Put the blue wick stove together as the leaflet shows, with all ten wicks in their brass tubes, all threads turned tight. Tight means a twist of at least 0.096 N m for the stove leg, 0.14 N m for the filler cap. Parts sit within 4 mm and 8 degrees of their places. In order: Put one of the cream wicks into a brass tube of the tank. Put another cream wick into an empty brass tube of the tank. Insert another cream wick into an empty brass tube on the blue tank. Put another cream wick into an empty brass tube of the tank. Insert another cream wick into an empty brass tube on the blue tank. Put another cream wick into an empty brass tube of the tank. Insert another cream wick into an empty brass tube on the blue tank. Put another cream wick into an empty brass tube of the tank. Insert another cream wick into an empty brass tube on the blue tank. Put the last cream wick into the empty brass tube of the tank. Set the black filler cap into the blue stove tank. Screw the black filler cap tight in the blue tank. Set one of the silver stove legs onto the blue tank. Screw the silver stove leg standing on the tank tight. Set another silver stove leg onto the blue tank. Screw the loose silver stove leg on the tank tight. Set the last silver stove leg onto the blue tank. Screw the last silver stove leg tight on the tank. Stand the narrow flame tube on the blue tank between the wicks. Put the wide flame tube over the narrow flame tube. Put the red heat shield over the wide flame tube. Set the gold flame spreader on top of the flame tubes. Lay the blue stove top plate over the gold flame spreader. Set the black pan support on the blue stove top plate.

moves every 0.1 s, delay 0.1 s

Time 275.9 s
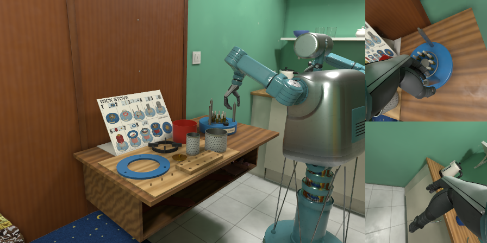C516 R723561716500600500488500599096t515488623i521606624m504606625e778539647 L583590650538592498592462495033t515478624i521430625m504430625e567514583

L501500496500445500500e499514508
L501501497500454500500t500497500i500504500m500505500e498514507
L501501498500467500500t500497500i500504500m500505500
L501500499500482500500i500504500m500505500
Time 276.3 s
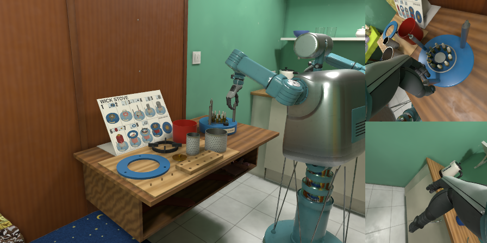C516 R723561716500600500488500599096t515488623i521606624m504606625e778539647 L582590650528593525570462561025t515474624i521434625m504435625e568518586

Lt500497500i500504500m500505500
Lt500497500i500504500m500505500
Lt500497500i500504500m500502500
Lt500501500i500504500m500499500
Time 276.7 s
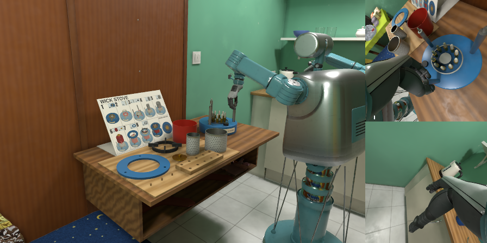C516 R723561716500600500488500599096t515488623i521606624m504606625e778539647 L582590650524593529559462572017t516471624i521439625m504440626e569518587

hold
L500500500500502500500t500495499i500502499m500503499
L500500501500511500500t500490498i500505498m500505499
L500500502500524500500t500494499i500503499m500503499
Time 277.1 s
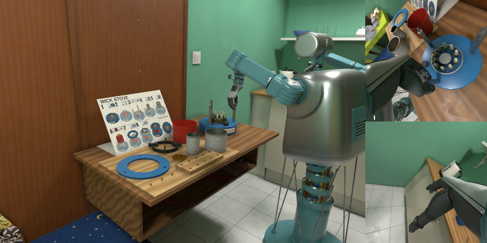C516 R723561716500600500488500599096t515488623i521606624m504606625e778539647 L582590650524593529560462571017t516472624i521441625m504440625e569518587

L499500503500539500500t500494499i500504499m500504499e494500494
L499500504500550500500t499493498i499505498m500504498
L500500505500555500500t499492498e491500490
L501500505500557500500e490501489
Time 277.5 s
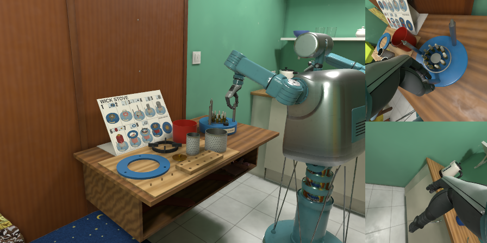C516 R723561716500600500488500599096t515488623i521606624m504606625e778539647 L582590650535593512587463532014t516470624i521441625m504441626e566518585

L502500504501557499500e487505488
L503500504500556499500e488508490
L503500503500556500500e489511493
L504500503500557500500
